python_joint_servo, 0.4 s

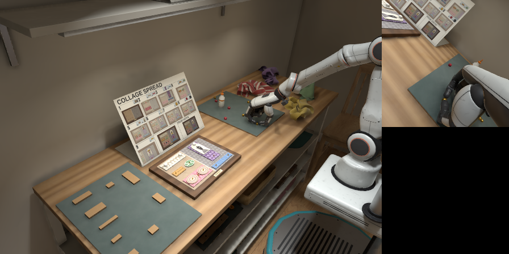R joints 16 3 130 47 26 -84, 555 -51 8, 0 0 -100, 96 26 0, 0, tips 24 51 154, 26 80 156, 10 62 93, -14 58 83, -30 58 75. Torso joints 379. Base. Camera 9 1129 790, 54 -64 -54, -75 -66 3
arm.servo_j([0.279, 0.054, 2.267, 0.818, 0.460, -1.466])
arm.gripper.move(0.000)
arm.move_thumb(0.024, 0.051, 0.154)
arm.move_index(0.026, 0.080, 0.156)
arm.move_middle(0.010, 0.062, 0.093)
arm.move_ring(-0.014, 0.058, 0.083)
arm.move_little(-0.030, 0.058, 0.075)
torso.move(0.379)
base.move(0.000, 0.000, 0.000)

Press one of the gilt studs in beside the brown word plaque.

arm.servo_j([0.202, -0.027, 2.253, 0.617, 0.483, -1.192])
arm.gripper.move(0.001)
arm.move_thumb(0.024, 0.056, 0.152)
arm.move_index(0.027, 0.077, 0.155)
arm.move_middle(0.010, 0.063, 0.091)
arm.move_ring(-0.015, 0.060, 0.080)
arm.move_little(-0.030, 0.059, 0.073)
